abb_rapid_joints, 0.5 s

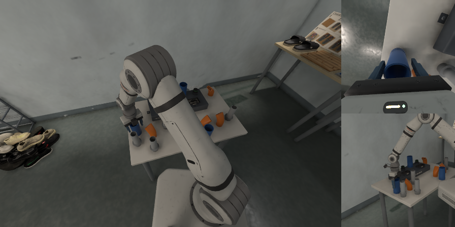R joints -48 41 104 1 35 9, 416 398 68, -1 0 -100, 63 -78 0, 73. Torso joints 448. Base. Camera -1 155 753, 62 4 -79, 6 -100 0
MoveAbsJ [-48.0,41.4,103.8,0.5,35.1,8.6], vmax, fine, tool0;
g_MoveTo 72.8;
Set_torso [448.4];
Set_base [0.0,0.0,0.0];

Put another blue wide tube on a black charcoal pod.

MoveAbsJ [-48.0,41.4,103.8,0.5,35.2,8.1], vmax, fine, tool0;
g_MoveTo 44.8;
Set_base [0.1,0.0,0.0];
